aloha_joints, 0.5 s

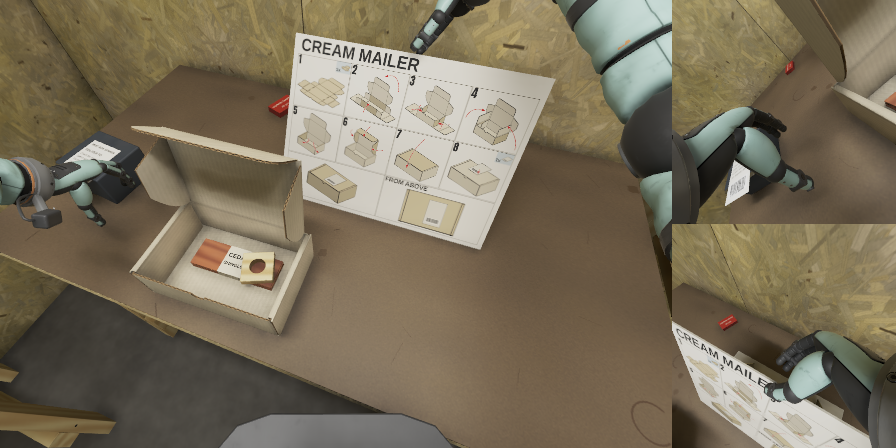R joints 92 37 -37 46 107 -103 89, 693 -130 1055, -23 62 -75, 86 -23 -45, 29, tips 13 18 105, 18 60 105, 3 61 105. L joints 21 84 -17 109 83 -50 31, 511 388 879, 9 -3 -100, -96 26 -10, 70, tips 13 2 105, 18 -80 106, 3 -80 106. Torso joints 201. Base. Head 0 45. Camera 166 2 1309, 57 0 -82, 0 -100 0
[0.360, 1.470, -0.299, 1.910, 1.457, -0.881, 0.535, 0.87, 0.013, 0.002, 0.105, 0.018, -0.080, 0.106, 0.003, -0.080, 0.106, 1.603, 0.643, -0.645, 0.811, 1.870, -1.792, 1.551, 0.36, 0.013, 0.018, 0.105, 0.018, 0.060, 0.105, 0.003, 0.061, 0.105, 0.201, 0.000, 0.000, 0.000, 0.002, 0.786]

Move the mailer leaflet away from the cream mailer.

[0.360, 1.470, -0.299, 1.909, 1.457, -0.880, 0.535, 0.87, 0.013, 0.002, 0.105, 0.018, -0.080, 0.106, 0.003, -0.080, 0.106, 1.496, 0.687, -0.652, 1.004, 1.855, -1.756, 1.632, 0.16, 0.012, 0.026, 0.104, 0.018, 0.050, 0.105, 0.003, 0.052, 0.105, 0.201, 0.000, 0.000, 0.000, 0.001, 0.786]
